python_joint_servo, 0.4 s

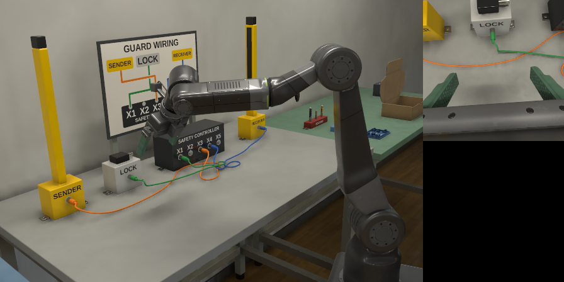R joints -25 24 69 -24 64 48, 643 116 177, 51 -16 -84, -29 -96 0, 110. Torso joints 261. Base. Camera 4 1111 569, 41 -86 -31, -91 -42 -3
arm.servo_j([-0.436, 0.417, 1.197, -0.417, 1.121, 0.840])
arm.gripper.move(0.110)
torso.move(0.261)
base.move(0.000, 0.000, 0.000)

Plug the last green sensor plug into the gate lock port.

finish()
